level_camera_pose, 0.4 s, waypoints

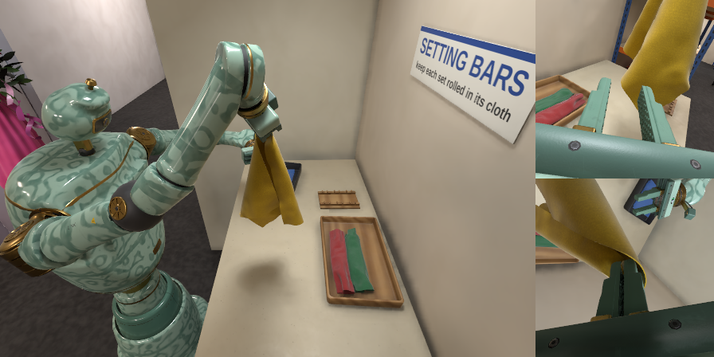R -24 253 547, 12 77 63, -55 -48 69, 2. L -29 487 770, 37 3 -93, -93 -5 -37, 31. Base. Camera 786, -3 57 82, 100 5 0
R494563387512577563445452569002 L493622443537503407407495463031 B500500500

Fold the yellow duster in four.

R494564386522582553430475567000
